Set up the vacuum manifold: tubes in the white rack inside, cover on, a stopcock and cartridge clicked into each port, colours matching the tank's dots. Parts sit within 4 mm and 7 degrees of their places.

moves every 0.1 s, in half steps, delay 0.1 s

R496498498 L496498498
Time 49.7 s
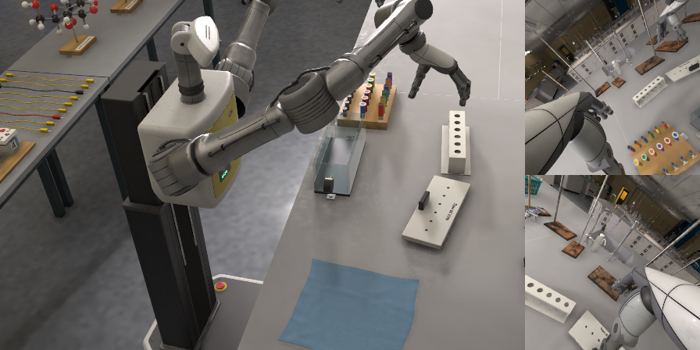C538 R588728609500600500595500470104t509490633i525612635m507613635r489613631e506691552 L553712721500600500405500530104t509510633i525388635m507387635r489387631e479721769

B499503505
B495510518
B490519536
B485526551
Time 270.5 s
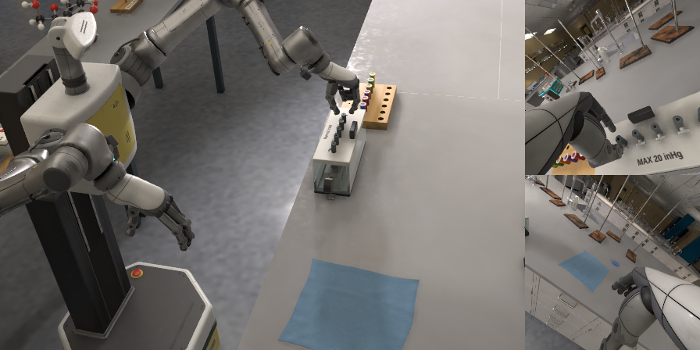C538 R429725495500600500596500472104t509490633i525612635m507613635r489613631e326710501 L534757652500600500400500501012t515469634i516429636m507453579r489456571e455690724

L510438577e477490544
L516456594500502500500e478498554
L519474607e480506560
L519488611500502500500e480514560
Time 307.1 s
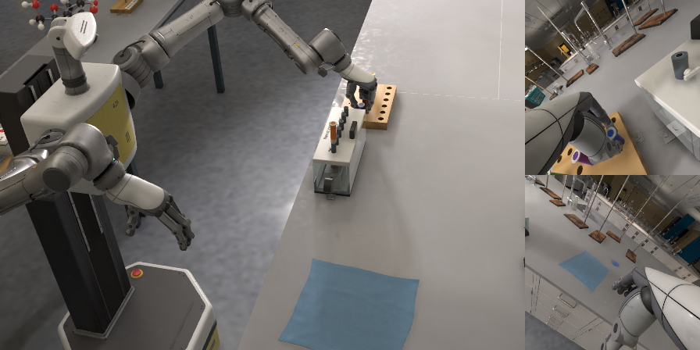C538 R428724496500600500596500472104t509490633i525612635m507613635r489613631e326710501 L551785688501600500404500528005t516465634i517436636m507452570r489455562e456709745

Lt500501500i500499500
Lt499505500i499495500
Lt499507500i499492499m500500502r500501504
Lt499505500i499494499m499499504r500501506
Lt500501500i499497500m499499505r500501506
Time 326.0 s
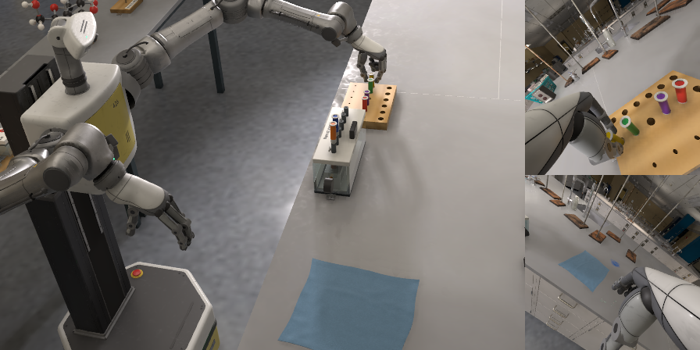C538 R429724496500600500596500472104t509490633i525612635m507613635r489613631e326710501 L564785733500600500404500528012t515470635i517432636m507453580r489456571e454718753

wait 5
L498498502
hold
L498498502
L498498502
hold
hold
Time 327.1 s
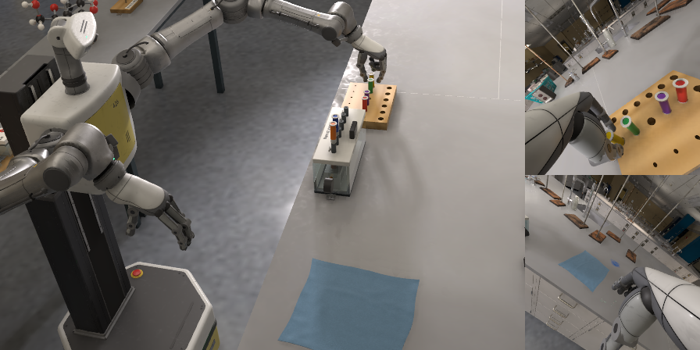C538 R429724496500600500596500472104t509490633i525612635m507613635r489613631e326710501 L564785733500600500404500528013t515470635i516429636m507453580r489457571e454718753

Lt501494500i500505500
Lt501493500i500506500
Lt501493500i500507500
Lt501494500i501507500
Lt501494500i501507500
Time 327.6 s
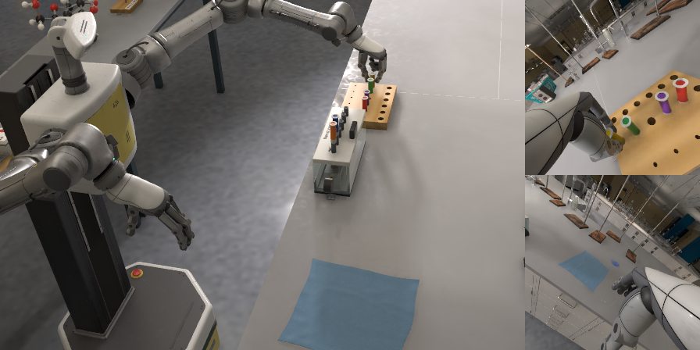C538 R429724496500600500596500472104t509490633i525612635m507613635r489613631e326710501 L564785733500600500404500528004t516464635i517435636m507453580r489456571e454718753

Lt501494498i501506498m500500499
Lt501489496i502511496m500500497r500500497
Lt502485494i503515494m500500496
Lt501485494r500500497
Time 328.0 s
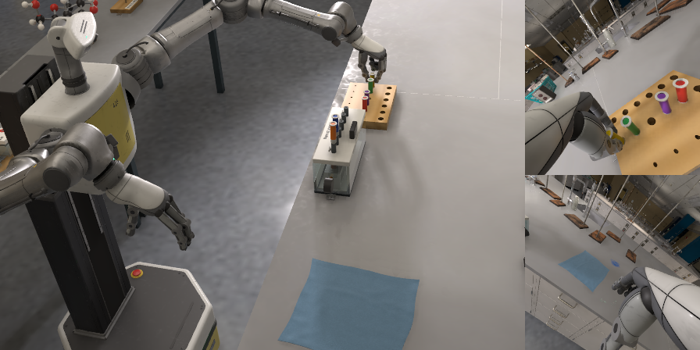C538 R429724496500600500596500472104t509490633i525612635m507613635r489613631e326710501 L564785733500600500404500528002t516462635i517436636m507453578r489456569e454718753

Lt501483495i502516494m500500497r500500497
Lt502483495m500500497r500500497
Lt502483495i502517494m500500497r500500497
Lt502483494m500500497r500499497
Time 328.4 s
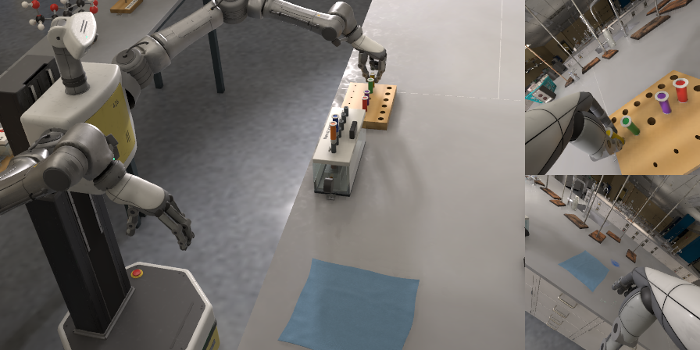C538 R429724496500600500596500472104t509490633i525612635m507613635r489613631e326710501 L564785733500600500404500528001t516462635i517437636m507453574r489456565e454718753

Lt502483494m500500497r500499497
Lt502483494m500500497r500499497
Lt502483494m500500497r500499497
Lt502483494m500500497
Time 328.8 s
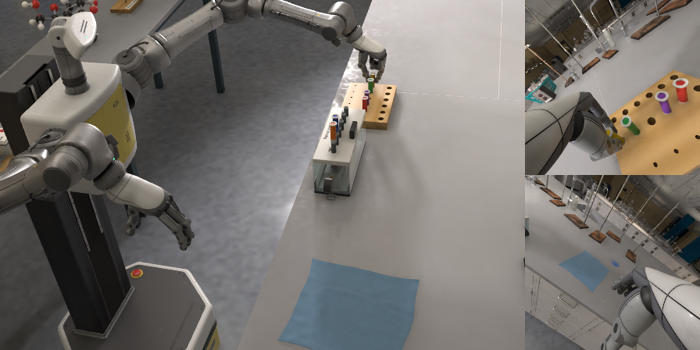C538 R429724496500600500596500472104t509490633i525612635m507613635r489613631e326710501 L564785733500600500404500528001t516462634i517436636m507453571r489455562e454718753

Lt501491497i502509497m500500499r500499500
Lt500501500i500501500m500500502r500501502
Li500499500m500500502
hold
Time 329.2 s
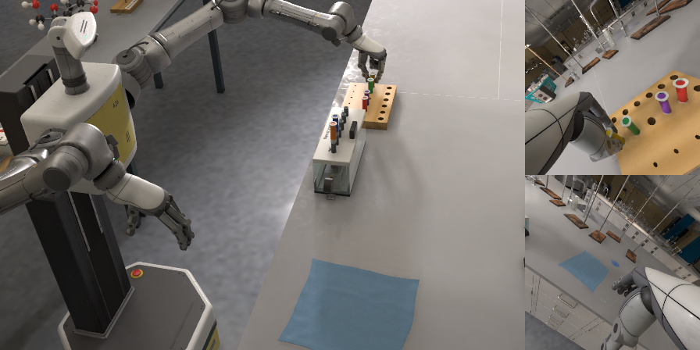C538 R429724496500600500596500472104t509490633i525612635m507613635r489613631e326710501 L564785733500600500404500528004t516464635i517435636m507453571r489455563e454718753

Lt500500499i500499500
Lt500501500
Lt499505500i499495500m500500501
Lt499507500i499493499m500500502r500501504
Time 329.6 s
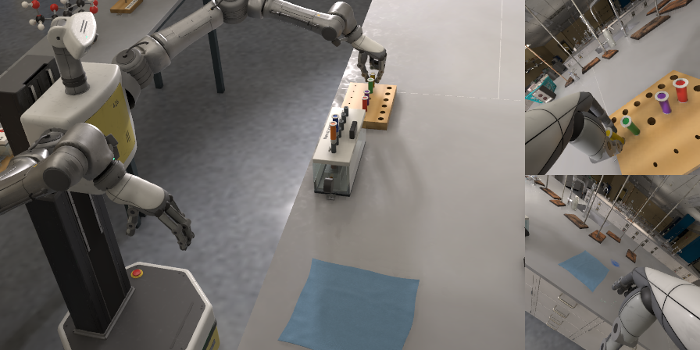C538 R429724496500600500596500472104t509490633i525612635m507613635r489613631e326710501 L564785733500600500404500528006t516465634i517434636m507453571r489456563e454718753

Lt499505500i499495499m500500502r500501506
Lm500500502r500501506
Lm500500502r500500504
Lm500500502r500500503
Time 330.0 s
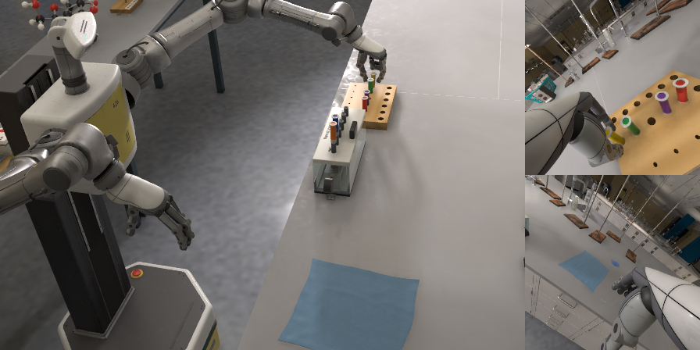C538 R429724496500600500596500472104t509490633i525612635m507613635r489613631e326710501 L564785733500600500404500528014t515470634i516428635m507453574r489457569e454718753

Lm500500502
Lm500500502
L498498502m499500502
Li500501500m499500502
L498498502m500500502
L498498502m500500502
Lm500500502
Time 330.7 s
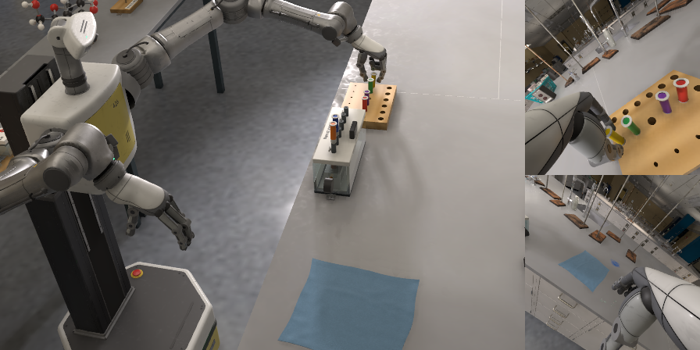C538 R429724496500600500596500472104t509490633i525612635m507613635r489613631e326710501 L564785733500600500404500528013t515470634i516429636m507453579r489457571e454718753

Lm500500502
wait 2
Lt500496500i500504500
Lt501494500i500505500
Li501505500
Lt501495500i501506500
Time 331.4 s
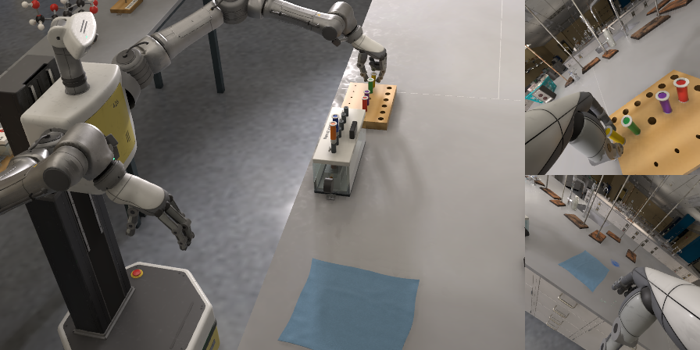C538 R429724496500600500596500472104t509490633i525612635m507613635r489613631e326710501 L564785733500600500404500528007t516466634i516432636m507453580r489457571e454718753

Lt501495500i501505500
Li500506500
Lt500495498i500506498
Lt501489496i502511496m500500497r500500497
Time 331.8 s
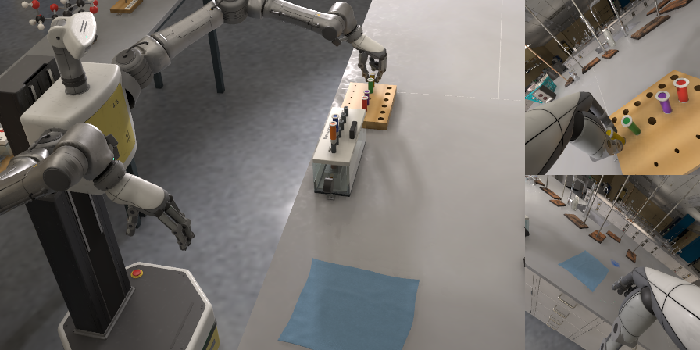C538 R429724496500600500596500472104t509490633i525612635m507613635r489613631e326710501 L564785733500600500404500528003t516464635i517435636m507453580r489457571e454718753

Lt502484494i503516493
Lt501484494i502514494m500500496r500500497
Lt501483495i502515495m500500497r500500497
Lt501484495m500500497r500500497
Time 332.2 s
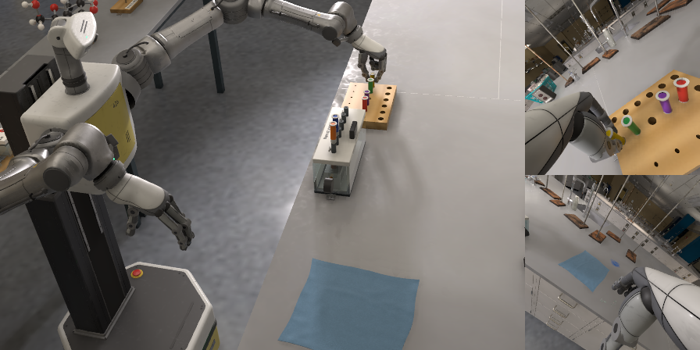C538 R429724496500600500596500472104t509490633i525612635m507613635r489613631e326710501 L564785733500600500404500528002t516463634i517437635m507453576r489457568e454718753

Lt501484495m500500497r500500497
Lt501484495i503516494m500500497r500499497
Lt501484495m500500497r500499497
Lt501484495m500500497r500499497
